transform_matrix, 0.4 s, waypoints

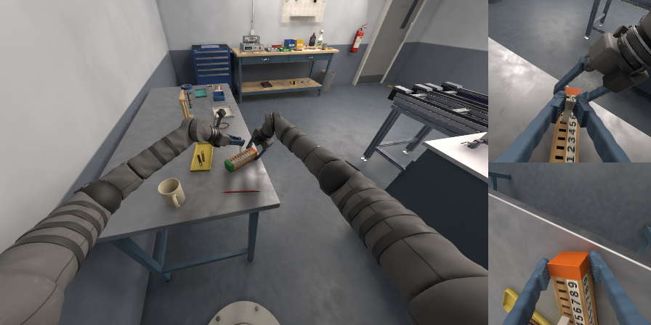R 782 -34 33, 34 29 -89, -68 -59 -45, 58. L 738 33 132, 53 -62 -57, -76 -65 0, 12. Camera 103 1 583, 73 1 -68, 2 -100 0
right matrix: 0.652 -0.677 0.341 0.782 -0.758 -0.585 0.289 -0.034 0.005 -0.447 -0.894 0.033; gripper: 0.058
left matrix: 0.372 -0.759 0.535 0.738 -0.434 -0.651 -0.623 0.033 0.821 -0.001 -0.571 0.132; gripper: 0.012

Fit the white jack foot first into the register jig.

right matrix: 0.649 -0.678 0.346 0.783 -0.761 -0.582 0.288 -0.035 0.005 -0.450 -0.893 0.029; gripper: 0.054
left matrix: 0.375 -0.751 0.543 0.739 -0.430 -0.660 -0.616 0.034 0.821 -0.002 -0.571 0.127; gripper: 0.000
